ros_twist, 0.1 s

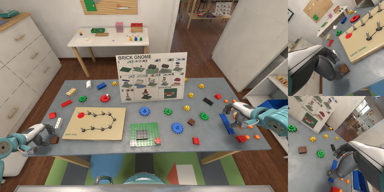R 389 -401 144, 0 0 -100, 99 -15 0, 54, tips 15 13 124, 24 81 126, 7 81 125. L 329 474 55, 0 0 -100, -99 -16 0, 40, tips 15 -20 124, 24 -74 126, 7 -74 126. Base. Head 0 52. Camera 138 0 633, 62 0 -78, 0 -100 0

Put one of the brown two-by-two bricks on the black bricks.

right_twist: {linear: {x: 0.000, y: 0.000, z: 0.000}, angular: {x: 0.00, y: 0.00, z: 0.00}}
right_gripper: {position: 0.054}
right_thumb: {thumb_x: 0.000, thumb_y: 0.000, thumb_z: 0.000}
right_index: {index_x: 0.000, index_y: 0.000, index_z: 0.000}
right_middle: {middle_x: 0.000, middle_y: 0.000, middle_z: 0.000}
left_twist: {linear: {x: -0.002, y: 0.002, z: -0.022}, angular: {x: 0.00, y: 0.00, z: 0.00}}
left_gripper: {position: 0.040}
left_thumb: {thumb_x: 0.000, thumb_y: 0.000, thumb_z: 0.000}
left_index: {index_x: 0.000, index_y: 0.000, index_z: 0.000}
left_middle: {middle_x: 0.000, middle_y: 0.000, middle_z: 0.000}
cmd_vel: {linear: {x: 0.000, y: 0.000}, angular: {z: 0.00}}
head: {pan: 0.00, tilt: 0.00}
